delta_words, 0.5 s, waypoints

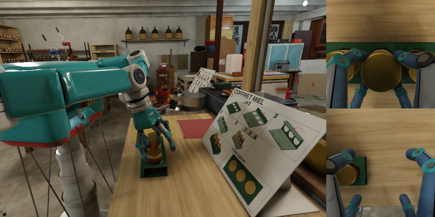R -23 262 446, 32 95 2, -62 22 -76, 99, tips 0 -56 123, 57 0 123, 0 56 123, -57 0 123. L -53 333 608, 34 94 3, 72 -24 -65, 53, tips 0 36 122, 33 0 123, 0 -31 123, -33 0 123. Base. Camera 1219, -1 31 95, 100 3 0

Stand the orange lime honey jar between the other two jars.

R up 1 tipaway 0 open 1t500500500i500500500m500500500r500500500 L down 12 tipaway 0 close 15t500487496i472492489m502530487r526492490 B499500500
